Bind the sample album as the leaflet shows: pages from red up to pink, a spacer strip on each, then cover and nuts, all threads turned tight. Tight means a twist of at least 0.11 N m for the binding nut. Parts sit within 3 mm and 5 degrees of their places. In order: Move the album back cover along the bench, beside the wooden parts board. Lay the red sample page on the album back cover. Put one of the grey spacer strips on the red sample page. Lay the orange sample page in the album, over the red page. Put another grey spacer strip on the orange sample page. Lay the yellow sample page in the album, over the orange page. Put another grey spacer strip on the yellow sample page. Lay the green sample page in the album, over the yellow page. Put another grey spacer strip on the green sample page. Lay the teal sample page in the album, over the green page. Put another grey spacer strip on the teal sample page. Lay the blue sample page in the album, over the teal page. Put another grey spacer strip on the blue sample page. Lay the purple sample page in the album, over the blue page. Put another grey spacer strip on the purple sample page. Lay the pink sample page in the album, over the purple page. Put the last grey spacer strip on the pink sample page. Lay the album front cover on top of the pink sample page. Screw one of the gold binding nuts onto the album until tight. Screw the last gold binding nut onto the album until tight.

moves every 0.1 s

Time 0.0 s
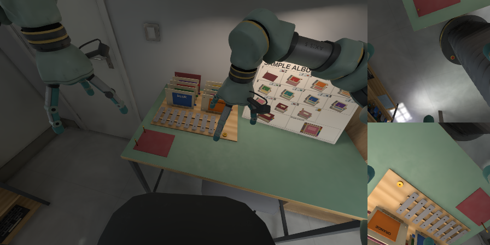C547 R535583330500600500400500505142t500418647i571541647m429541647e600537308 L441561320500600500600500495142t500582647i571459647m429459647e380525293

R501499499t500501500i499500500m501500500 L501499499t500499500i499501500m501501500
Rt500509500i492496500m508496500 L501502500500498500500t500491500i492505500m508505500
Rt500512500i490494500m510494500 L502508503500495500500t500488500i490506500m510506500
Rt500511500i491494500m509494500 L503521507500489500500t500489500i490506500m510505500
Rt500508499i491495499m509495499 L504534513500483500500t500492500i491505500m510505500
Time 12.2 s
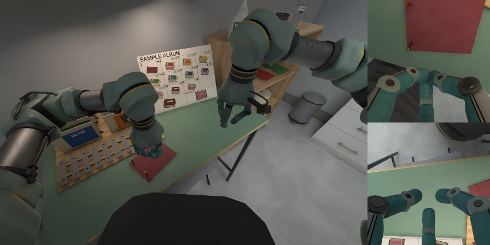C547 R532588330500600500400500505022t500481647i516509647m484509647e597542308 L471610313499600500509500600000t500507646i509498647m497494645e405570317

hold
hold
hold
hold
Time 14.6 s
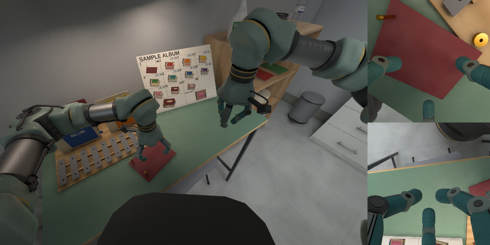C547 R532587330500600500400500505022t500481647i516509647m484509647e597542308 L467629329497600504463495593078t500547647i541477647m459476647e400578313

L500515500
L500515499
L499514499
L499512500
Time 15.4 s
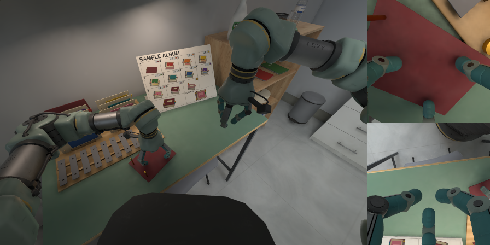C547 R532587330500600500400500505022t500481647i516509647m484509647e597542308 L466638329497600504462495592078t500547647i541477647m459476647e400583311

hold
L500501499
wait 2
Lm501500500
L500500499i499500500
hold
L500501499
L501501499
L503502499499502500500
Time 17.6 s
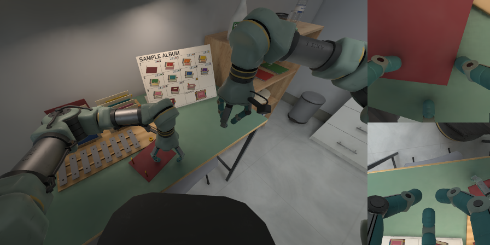C547 R532587330500600500400500505022t500481647i516509647m484509647e597542309 L482639330499600499501501600077t500546647i542476646m460477646e413582317

L514500500500510499500
L510500500500507499500
L506500499501505500500
hold
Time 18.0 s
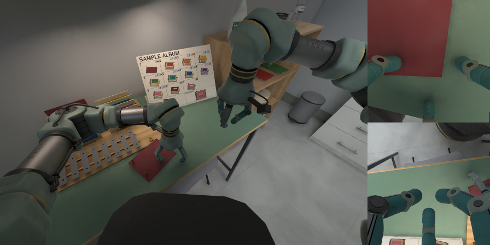C547 R532587330500600500400500505022t500481647i516509647m484509647e597542309 L486639330499600499510501600077t500546647i541476646m460477646e417582319

Li498501500
L500500499500500499500i497501500
hold
hold
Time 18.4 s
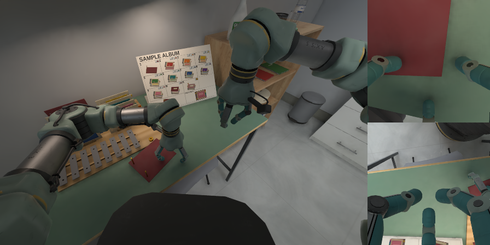C547 R532587330500600500400500505022t500481647i516509647m484509647e597542309 L486639330500600499510501599077t500546647i541477646m460477646e417582319

L499495499t500491499i492504500m507504500
L499489499t500488499i489506500m510506500
L499479499t500488499i490506500m510506500
L497471499500499500500t500488500i490506500m510506500
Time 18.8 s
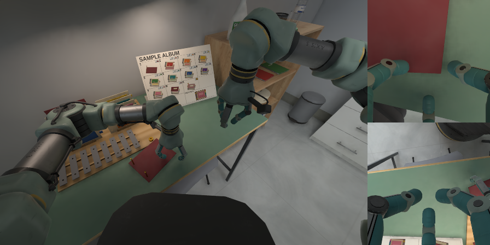C547 R532587330500600500400500505022t500481647i516509647m484509647e597542308 L486635330500600500510500599055t500535646i531482646m469482646e416580319

L490470497500496500500t500496500i496502500m504502500
L482473494500494500500t500497500i495503499m505503499
L473480491500490500500t500498500i498501500m502501500
L467484490500489500500t500496500i496502500m504502500
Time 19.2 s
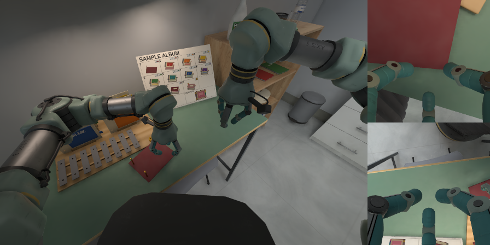C547 R532587330500600500400500505022t500481647i516509647m484509647e597542308 L479627328500600500502500600044t500529646i526485646m474485646e411574319

L463488489500487500500i497502501m503502501
L462489489500487500500i498501500m503502500
L462490488500486500500t500493498i491505497m509505497
L462490488500486500500t500498500i497502499m503502499
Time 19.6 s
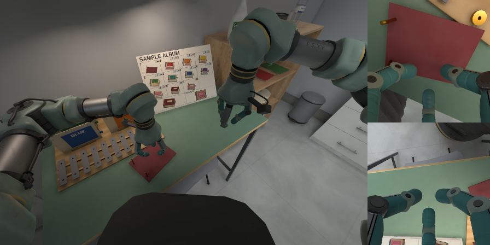C547 R532587330500600500400500505022t500481647i516509647m484509647e597542308 L466623325501600500486500599031t500524645i521488645m480488645e399573313

L462493488500486500500t500501501i500500501m499499501
L462495489500487500500
L463498489500487500500m497498501
L466500489500488500500
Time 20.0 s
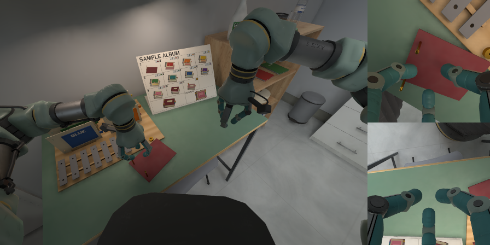C547 R532587330500600500400500505022t500481647i516509647m484509647e597542308 L453622321501600500470500595036t500526647i522487647m477487647e386572305

L473501491499490500500
L481500493499493500500
L490499496500496500500
hold
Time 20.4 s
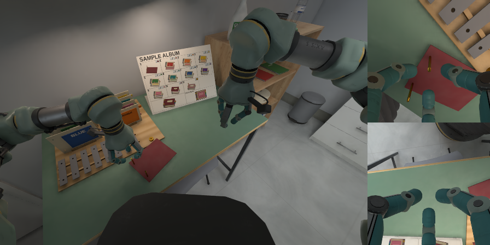C547 R532587330500600500400500505022t500481647i516509647m484509647e598542309 L446622319501600500462501593037t500527647i522487647m477487647e380572298

hold
hold
L501503499t500494500i495503500m504503500
L501508500
L501516500t500494500m504503500
